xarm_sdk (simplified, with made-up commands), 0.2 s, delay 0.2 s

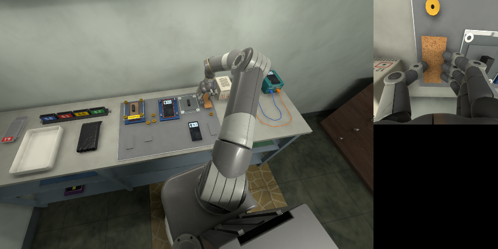R 666 -276 51, 1 1 -100, 19 98 2, 31, tips 0 -31 175, 30 23 178, 0 23 178, -30 24 177. Camera 5 131 894, 50 -20 -84, -36 -93 0
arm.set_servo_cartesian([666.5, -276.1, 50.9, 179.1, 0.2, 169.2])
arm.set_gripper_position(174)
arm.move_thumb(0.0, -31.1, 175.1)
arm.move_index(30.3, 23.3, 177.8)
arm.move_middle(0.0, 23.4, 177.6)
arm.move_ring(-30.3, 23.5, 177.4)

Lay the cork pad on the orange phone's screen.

arm.set_servo_cartesian([666.1, -275.6, 76.7, 179.1, 0.2, 169.2])
arm.set_gripper_position(91)
arm.move_thumb(0.0, -20.5, 171.8)
arm.move_index(30.3, 17.4, 176.0)
arm.move_middle(0.0, 17.7, 175.7)
arm.move_ring(-30.3, 19.4, 176.4)
